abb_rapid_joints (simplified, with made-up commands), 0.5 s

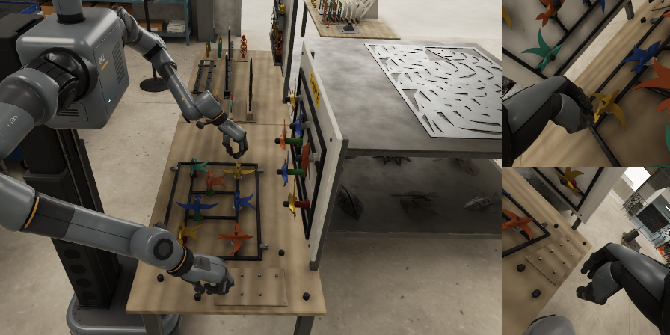R joints -31 90 -16 115 32 -13 47, 421 -442 131, 2 0 -100, 99 17 2, 26, tips 16 25 124, 25 68 125, 6 68 124, -13 40 66. L joints 10 61 -58 117 3 -45 62, 463 177 85, 4 0 -100, -96 28 -4, 10, tips 16 -33 124, 25 -60 125, 6 -59 124, -13 -42 57. Torso joints 774. Base. Camera 486 -966 913, 3 79 -62, 100 -1 4
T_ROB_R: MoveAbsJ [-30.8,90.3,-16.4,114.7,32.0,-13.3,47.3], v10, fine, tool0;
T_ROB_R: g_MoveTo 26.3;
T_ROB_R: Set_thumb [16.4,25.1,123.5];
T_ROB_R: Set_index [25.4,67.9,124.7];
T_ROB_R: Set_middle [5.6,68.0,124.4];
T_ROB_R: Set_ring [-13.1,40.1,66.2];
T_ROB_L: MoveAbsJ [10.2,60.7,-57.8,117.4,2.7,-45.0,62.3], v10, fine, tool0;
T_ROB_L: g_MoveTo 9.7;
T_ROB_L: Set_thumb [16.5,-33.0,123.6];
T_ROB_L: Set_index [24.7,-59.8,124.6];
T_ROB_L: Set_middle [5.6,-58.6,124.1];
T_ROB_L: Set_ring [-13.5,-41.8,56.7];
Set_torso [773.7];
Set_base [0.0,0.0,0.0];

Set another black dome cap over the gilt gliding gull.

T_ROB_R: MoveAbsJ [-30.7,90.3,-16.5,114.6,32.1,-13.2,47.2], v10, fine, tool0;
T_ROB_R: g_MoveTo 26.6;
T_ROB_R: Set_thumb [16.3,25.3,123.5];
T_ROB_R: Set_index [25.8,67.4,124.7];
T_ROB_R: Set_ring [-13.3,39.9,66.0];
T_ROB_L: MoveAbsJ [15.1,55.8,-61.2,114.5,4.1,-45.8,59.7], v100, fine, tool0;
T_ROB_L: g_MoveTo 0.0;
T_ROB_L: Set_thumb [17.5,-44.7,120.0];
T_ROB_L: Set_index [23.6,-52.9,122.2];
T_ROB_L: Set_middle [5.6,-54.0,122.3];
T_ROB_L: Set_ring [-13.2,-41.1,57.2];
